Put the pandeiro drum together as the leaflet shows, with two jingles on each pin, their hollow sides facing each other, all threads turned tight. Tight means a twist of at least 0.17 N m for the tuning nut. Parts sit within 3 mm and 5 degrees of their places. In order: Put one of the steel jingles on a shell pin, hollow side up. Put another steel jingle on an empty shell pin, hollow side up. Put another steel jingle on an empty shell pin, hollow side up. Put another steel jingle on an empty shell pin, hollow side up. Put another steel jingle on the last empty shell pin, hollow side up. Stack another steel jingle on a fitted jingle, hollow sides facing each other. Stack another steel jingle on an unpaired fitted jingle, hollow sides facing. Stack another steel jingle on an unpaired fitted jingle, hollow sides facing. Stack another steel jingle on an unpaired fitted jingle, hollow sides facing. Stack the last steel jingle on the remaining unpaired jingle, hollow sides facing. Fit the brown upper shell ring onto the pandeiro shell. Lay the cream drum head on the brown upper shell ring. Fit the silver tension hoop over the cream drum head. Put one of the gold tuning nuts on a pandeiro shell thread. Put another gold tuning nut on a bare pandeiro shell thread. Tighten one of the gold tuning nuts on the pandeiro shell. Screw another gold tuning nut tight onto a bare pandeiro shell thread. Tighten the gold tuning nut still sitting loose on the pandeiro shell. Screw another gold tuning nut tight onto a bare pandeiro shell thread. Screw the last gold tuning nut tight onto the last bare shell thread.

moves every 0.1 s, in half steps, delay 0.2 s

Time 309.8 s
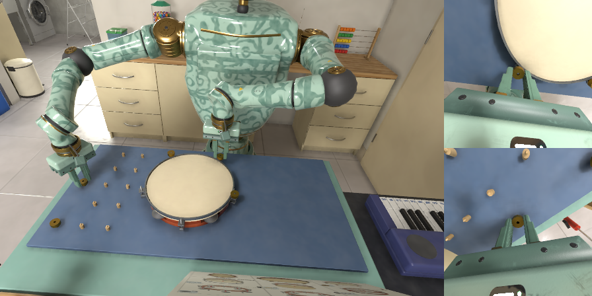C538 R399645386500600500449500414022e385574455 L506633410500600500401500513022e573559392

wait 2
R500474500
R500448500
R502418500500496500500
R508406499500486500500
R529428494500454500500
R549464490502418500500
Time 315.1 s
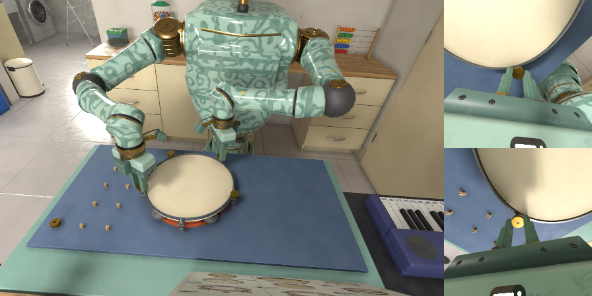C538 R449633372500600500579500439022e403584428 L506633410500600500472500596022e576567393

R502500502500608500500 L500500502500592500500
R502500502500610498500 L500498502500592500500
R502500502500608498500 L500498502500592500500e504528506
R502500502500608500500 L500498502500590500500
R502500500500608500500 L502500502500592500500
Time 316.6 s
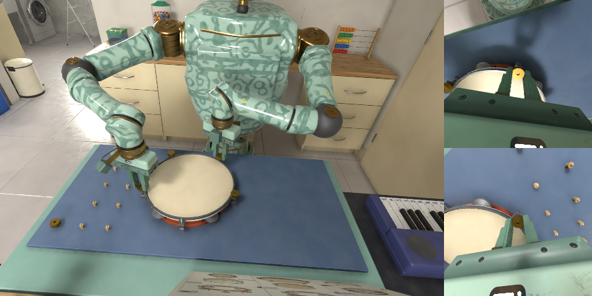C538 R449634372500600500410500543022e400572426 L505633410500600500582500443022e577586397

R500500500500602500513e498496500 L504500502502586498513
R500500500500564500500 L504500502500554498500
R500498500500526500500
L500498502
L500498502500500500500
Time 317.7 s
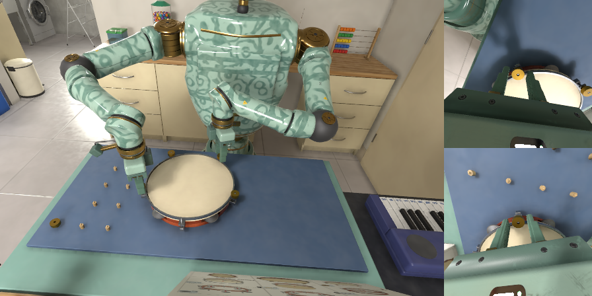C538 R449634372500600500456500590035e400571425 L506633410500600500539500408035e576592400

R500498500500384500500 L502498500500402500500
R502500502500384500500 L500498500500402502500
R500500502500384502500 L500498502500402502500
R500500500500384502500 L500498500500404500500e501476492
R500498500500384500500 L500500500500404500500
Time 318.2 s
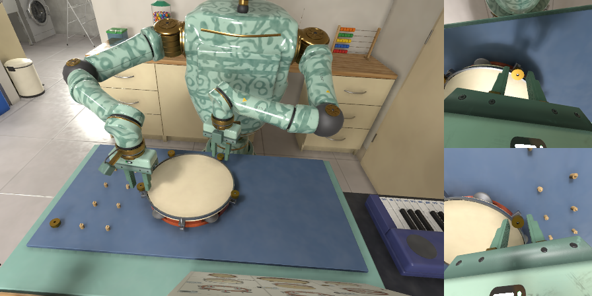C538 R449633372501600500400501508035e400574426 L506633410500600500596500471035e577584397

R500500502500386500500 L500500502500404500500
R500500502498386500500 L500498502500404500500
R500500500498384500500 L500498502500402500500e498476494
R500498500500384500500 L500498500500402500500
R500498500500384502500 L500498500500402502500
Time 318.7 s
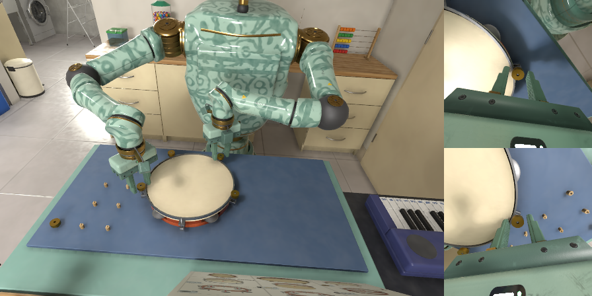C538 R449634372500600500442500418035e401578427 L506634410500600500584500554035e576577394

R502498502500384500500 L500498500500402502500
R502500502500384500500 L502500502500404500500
R500500500498386500500 L500500502502404500500e496480496
R500500500498384500500 L500498502502402500500
R500498500500384500500e506522504 L500498500500402500500
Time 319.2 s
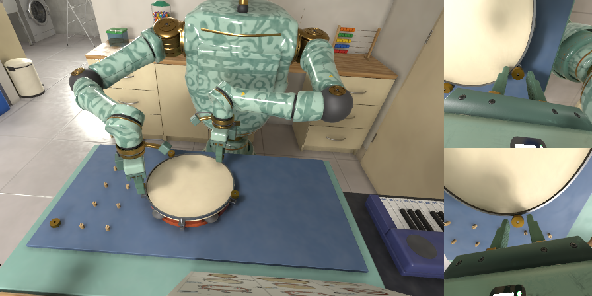C538 R449633372500600500542500409035e402581428 L506634410500600500512500599035e576570393

R500498502500384502500 L500498500500402500500
R500500502500384502500 L500498502500404502500
R500500500498384500500 L500498502500404502500e498476498
R500498500500384500500 L502500502500404500500
R500498502500384500500 L500498500500402500500
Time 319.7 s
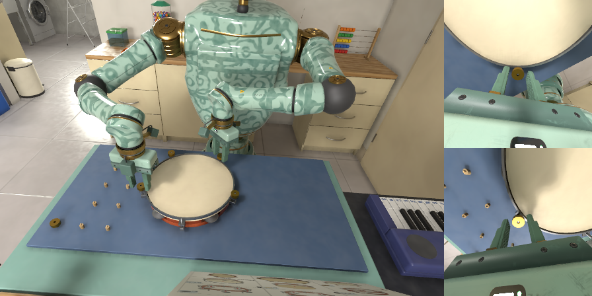C538 R449634372500600500600500490035e403586428 L505633410500600500431500573035e574563392

R500500502500384500500 L500498500500402500500e494476500
R500500500500392500465 L500498502500408500465
R502500500500430500500 L500500502500442500500
R500498500500472500500 L500498500500476502500
hold
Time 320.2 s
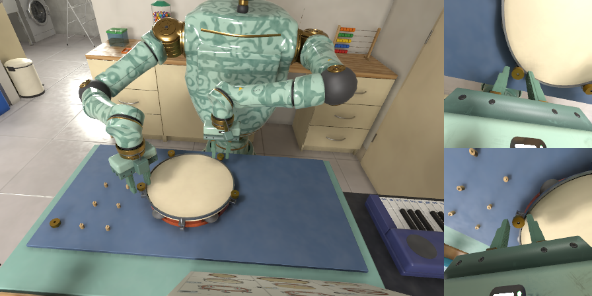C538 R449634372500600500561500580030e405591429 L506633410501600500400501495024e573557392

L500498500500500500500
hold
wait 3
R500498502500544500500e500498500 L502500502500546500500
R500498502500590500500 L502500502500592500500
R500498502500612500500 L502500502500612500500
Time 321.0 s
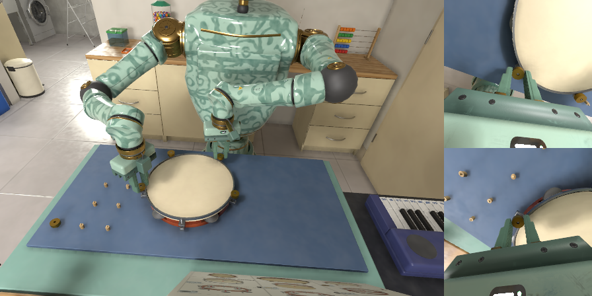C538 R449634372500600500550500586024e405591429 L506633410500600500401500485024e572556392

R500498500500614500500 L500500502500614498500e508534501
R500498500500616500500 L500500502500614498500
R500498500500616500500 L500500502500614500500
R500498500500614500500 L500500502500614500500
R500498500500612500500 L500500502500612500500e506534504
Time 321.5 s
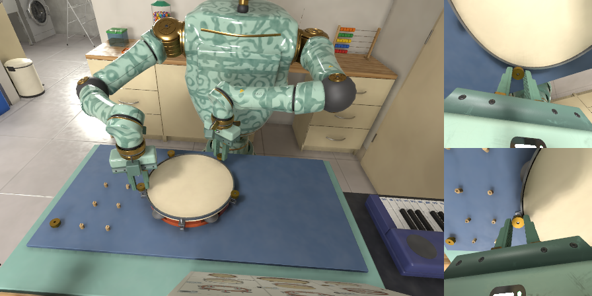C538 R449634372500600500599500513024e404587429 L506633410500600500428500569024e574564392

R500498500500614500500 L502500502500614498500
R500498500500614500500 L502500502500614498500
R500500502500614500500 L502500502500614500500e504534506
R498500502500614500500 L502500502500612500500
R500500502500614500500 L502500502500614500500
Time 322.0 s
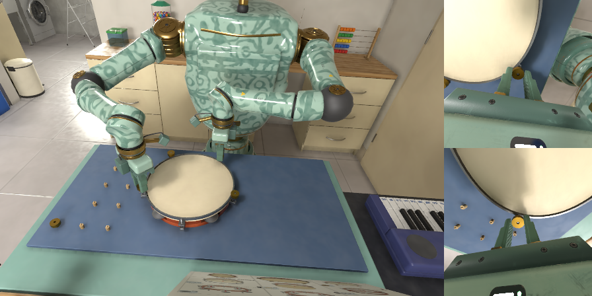C538 R449634372500600500562500422024e402582428 L506633410500600500522500597024e576571393

R500500502500614500500 L502500502500614498500e501534508
R500500502500614500500 L502500502500614498500
R500500502500614500500 L502502502500616498500
R500500502500612500500 L500502504500612500500
R500500502500614500500 L502502504500614500500e501536514
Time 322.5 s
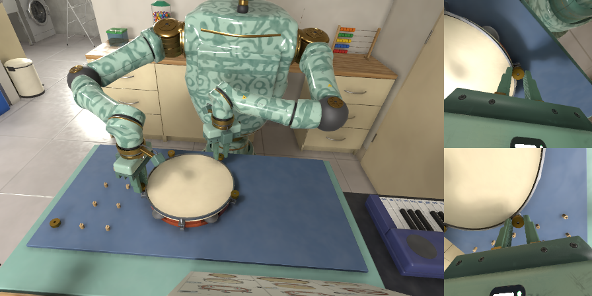C538 R449634372500600500465500406024e401578427 L506633410500600500595500532024e577580395

R500500502500614500500 L502502504500614498500
R500500502500612500500 L502502504500614498500
R500500502500614498500e498494500 L502502502502614498500e497536516
R500500502500614498500 L502502502502612498500
R500500502500614500500 L502502504502612498500
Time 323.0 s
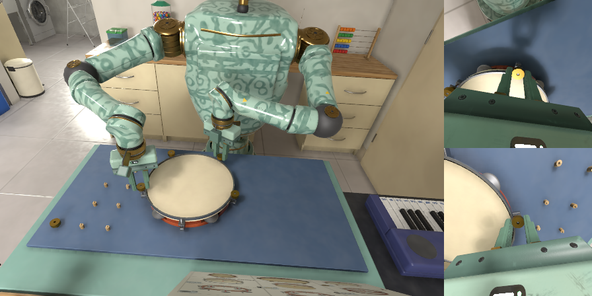C538 R449634372500600500402500480024e400574426 L505633410500600499576500436024e577587398

R500500500500614500500 L502502504500614500500e497536518
R500500500500612500500 L502502504500614500500
R500500500500606500511 L500502504502606500511
R500500500500568500500 L500502504502570498500e495522514
R500500500500526500500 L500502502
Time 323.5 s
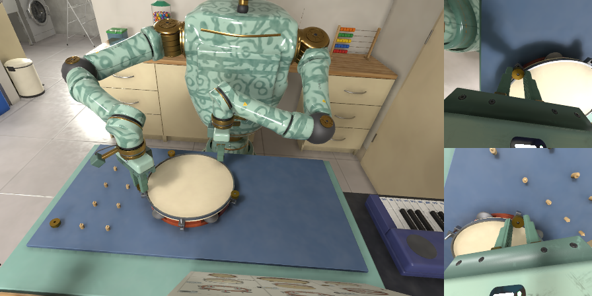C538 R449634372500600500432500573024e400572426 L506633410500600499486499401024e576596402

R502498502500504500500
hold
hold
R500498500
hold
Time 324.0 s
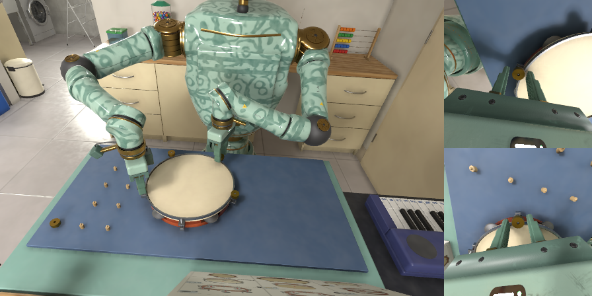C538 R449634372500600500457500590035e400571425 L506634410500600500456500410035e575599404

hold
R500498502500450500500 L500498500500452500500
R500500502500402500500 L500498500500404502500e507474485
R500500500500380500500 L500498500498382502500
R500500500500378500500 L502500502500380500500e505468482
R500498500500376500500 L500498502500378500500
R500498500500376500500 L500498500500378500500e503468486
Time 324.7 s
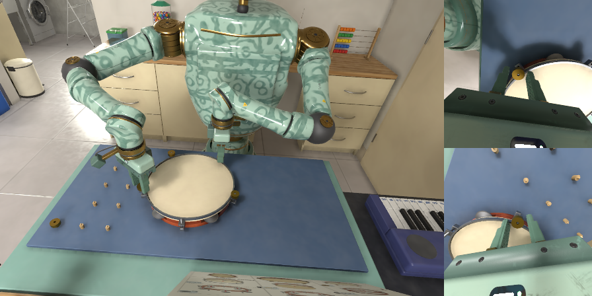C538 R449634372500600500416500554035e400573426 L506634410500600500509500400035e576594401

R500500502500378500500 L500498500500380500500
R502500502500378500500 L502500500500380500500
R500500502500378500500 L500500500500380502500e501470488
R500498500498378500500 L500498500500380502500
R500498500498376500500 L500498502500378500500
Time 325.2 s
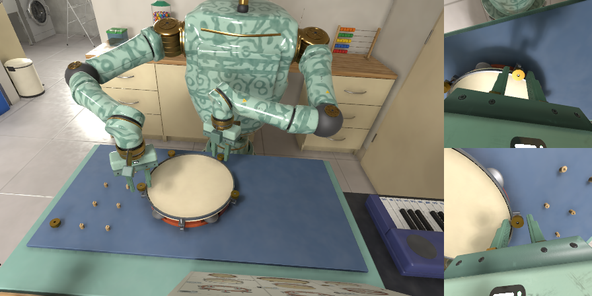C538 R449634373500600500414500449035e401576427 L506634410500600500593500463035e577585397

R500498500500378502500 L500498502500378500500e497468490
R500500502500378502500 L500498502500380500500
R500500502500376500500 L500498500500378500500
R500500502500376500500 L500498502500378500500e496470494
R500498500498376500500 L500498502500378500500
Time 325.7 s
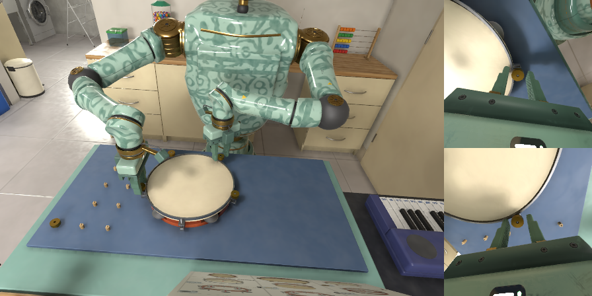C538 R449634372500600500507500400035e401580427 L506634410500600500576500565035e577577394

R502498500498378500500 L500498502500380502500
R500500500500378500500e508524505 L500500500500380502500
R500500500500378500500 L500500500500380500500
R500500502500376500500 L500498500502378500500e494472498
R500498502498376500500 L500498502502378502500
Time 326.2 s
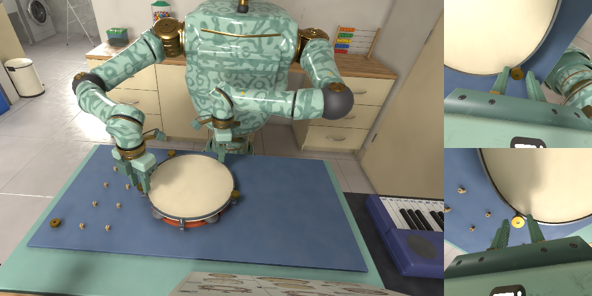C538 R449634372500600500592500461035e403585428 L506634410500600500478500598035e575568393

R500498502498378500500 L502498502500380502500
R500500500500378502500 L502498502500380500500
R500500500500384502465 L500498500500386500465e492470499
R502498500500426500500 L500500500500428500500
R502498502500470500500 L500500502500470500500
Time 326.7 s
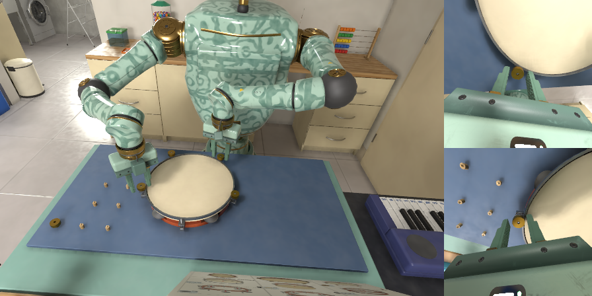C538 R449634372500600500575500566035e405590429 L506634410500600500403500525035e573559392

R500498500500496500500 L500498502
hold
hold
hold
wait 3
L502498502
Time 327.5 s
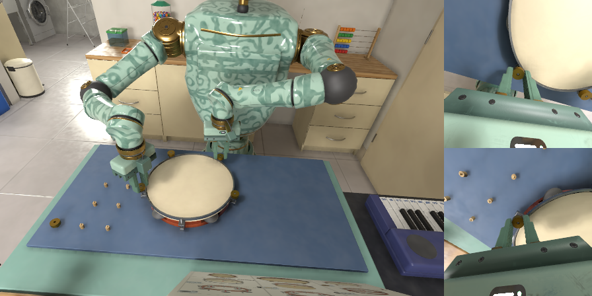C538 R449634372500600500550500587022e405591429 L506634410500600500400500493022e572557392

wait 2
R500498502500544500500 L502498502500544500500
R500498502500590500500 L502498502500588500500
R500500502500610500500e494488500 L502498502500610500500
R500500500500612500500 L502498502500614500500e510536501
R500500500500612500500 L502498502500614498500
R500500500500612500500 L502498502500612498500
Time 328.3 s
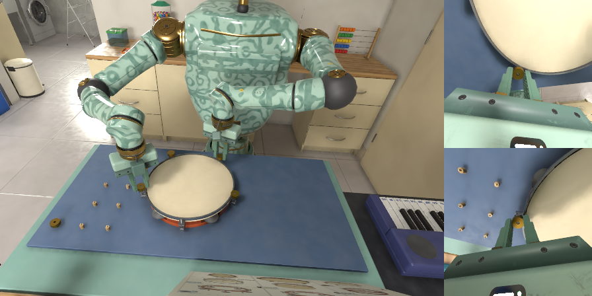C538 R449634372500600500590500543022e404589429 L506634410500600500414500550022e574561392

R500500500500612500500 L502498502500612498500
R500500500500612500500 L502498502500612498500e506534504
R500500500500614500500 L502498502500614498500
R500500502500614500500 L502498502500614498500
R498500502500612500500 L502498502500614498500
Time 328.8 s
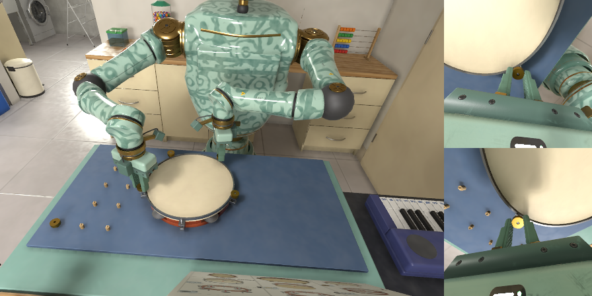C538 R449634372500600500585500447022e403585428 L506634410500600500496500600022e576569393

R498500502500612500500 L502498502500612498500e503532508
R498500502500612500500 L502500502500614498500
R500500502500612500500 L502500502500614498500
R498500502500614500500 L504500504500614498500
R498500502500612500500 L504500504500612498500e503532508
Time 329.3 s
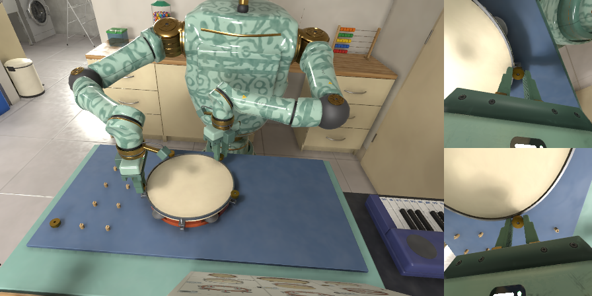C538 R449634372500600500499500400022e401580427 L505634410500600500583500556022e577577395

R498500502500612500500 L504500504500612498500
R498500502502612500500 L504500504502612498500
R498500502502612500500 L504500504502612498500e499532512
R498500502500612500500 L504500504500612498500
R498500502500612500500 L504500504500614498500
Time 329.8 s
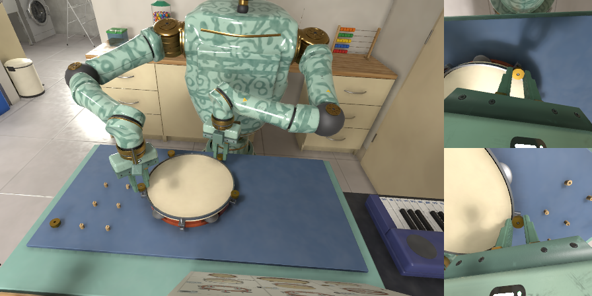C538 R449634372500600500415500447022e400576427 L505634410500600500592500460022e577585397

R498500502500612500500 L504500504500614498500e497532516
R500500502500612500500 L504500504500614498500
R500500500500614500500 L504500504500614498500
R500500500502612500500 L502500504500612498500e493530517
R500500500500604500513 L502500504500604498513
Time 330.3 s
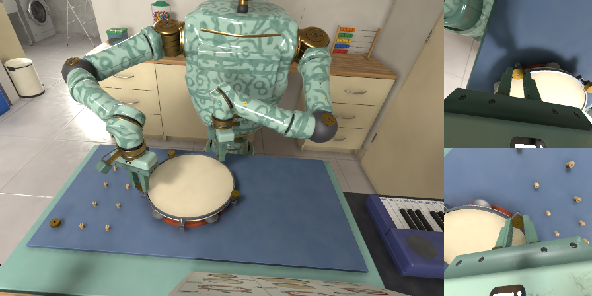C538 R449634372500600500410500544022e400573426 L505634410499600500515500401022e577593400

R500500500500566500500 L502500502500568498500
R500500500500526500500 L502500502500528498500
hold
hold
hold
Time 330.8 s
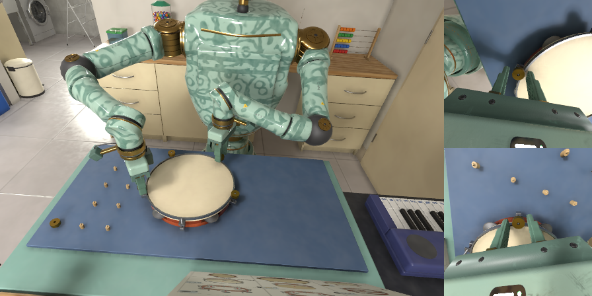C538 R449634372500600500451500587035e400570425 L506634410500600500456500410035e576598403

hold
hold
R502498502 L500500500
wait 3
R500500502500452500500 L500500500500452500500e502492494
R500500502500404500500 L500500500500402500500
R500500502500380500500 L500500500500380500500
R500498500500380500500 L500498502500380502500e505468484
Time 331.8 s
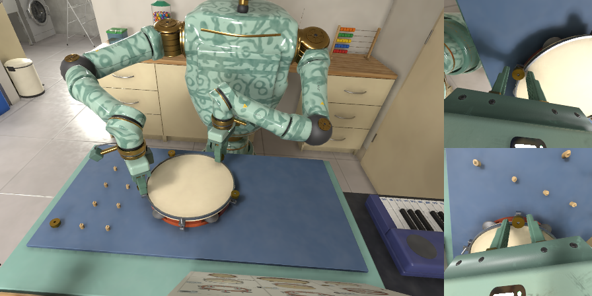C538 R449634372500600500441500581035e400571425 L506634410500600500467500406035e576598403

R500498500500380500500e502522504 L500498502500380502500
R500498500498380500500 L502498502500380500500
R500500502500376500500 L502498500500376500500e503466484
R500500500500378502500 L500498500500378500500
R500500500500378500500 L500500500500378502500
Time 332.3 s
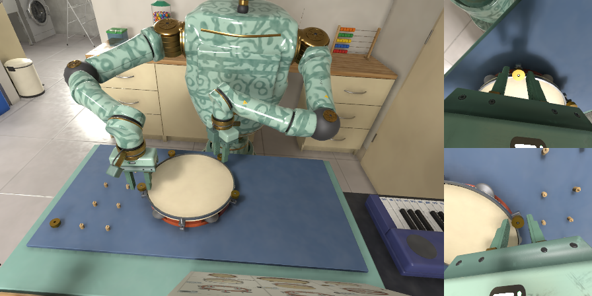C538 R449634373500600500401500486035e400576426 L506634411500600500568500427035e577589398

R500500502500378500500 L500498500500378502500e501468490
R500498502498380500500 L500498500500378500500
R500498502498378500500 L500498502500378500500
R500498500500378500500 L500498502500378500500e497470492
R500500500500378502500 L500498502500378500500
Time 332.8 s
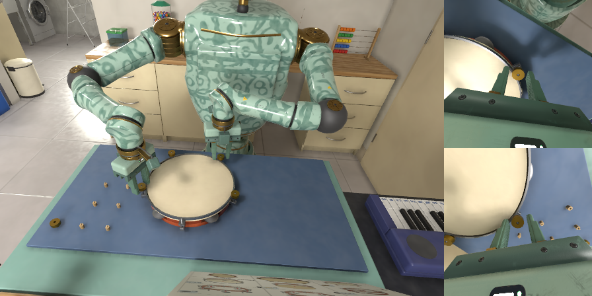C538 R449634373500600500467500406035e401579427 L506634410500600500596500527035e577580395

R502500500498380500500 L500500500500378500500
R500500502498380500500 L500498500500380502500
R500498502500378500500 L500498502500378502500e498472494
R500498500500378502500 L500498502500378500500
R500500500500380500500 L500500500502380500500
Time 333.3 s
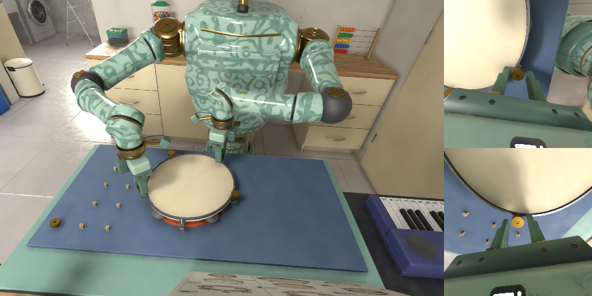C538 R449634373501600500568500427035e402583428 L506634410500600500520500598035e576571393

R500500502500378500500 L500498500500380502500e496470498
R500498502498378500500e510524505 L500498502500378502500
R502498500498380500500 L500498502500378500500
R500500500500380500500 L500500500502378500500
R500500500500386500465 L500498500500386500465
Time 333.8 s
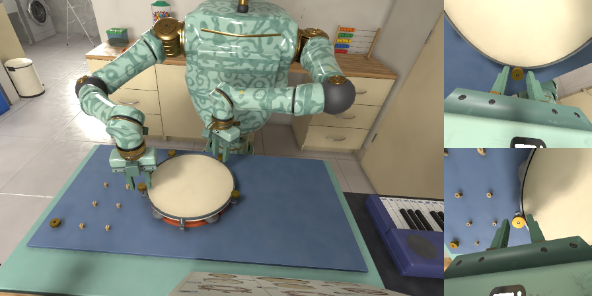C538 R449634373500600500596500528035e404588429 L506634410500600500422500563035e574564392

R500498500500428500500 L502498502500428502500
R500498500500470502500 L500498502500470502500
hold
hold
R500500502
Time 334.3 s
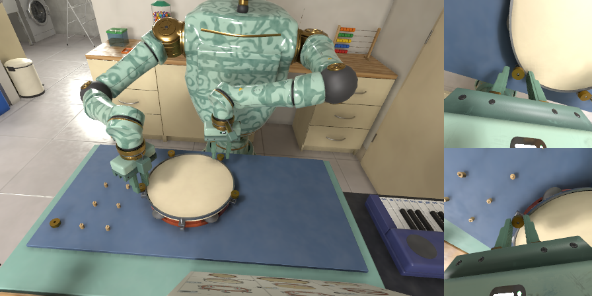C538 R449634372500600500550500586024e406591429 L506634410500600500400500491035e573557392

hold
hold
hold
R500500502498544500500 L500500502500544500500e504518500
R500500502498590500500 L500500502500590500500
R500500502500612500500 L500500502500612498500
